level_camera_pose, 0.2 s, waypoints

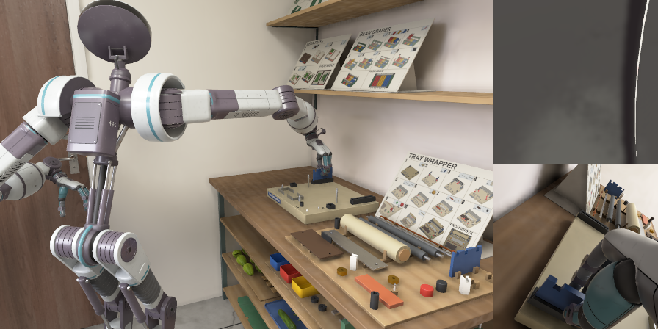R 380 470 1739, 3 100 -1, 35 -2 -94, 15, tips 21 39 153, 29 75 155, 6 74 154. L -773 553 1471, 17 89 -43, -98 19 2, 93, tips 21 -1 153, 30 -115 154, 6 -115 154. Base. Camera 1397, -1 24 97, 100 2 0
R595618685503600499535498406015t500500500i500500500m500500500 L307638618517589457402519502093t500500500i500500500m500500500 B500500500

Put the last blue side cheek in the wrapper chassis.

R595611684503600499535498406014t500501500m500501500 L307638618517589457402519502092
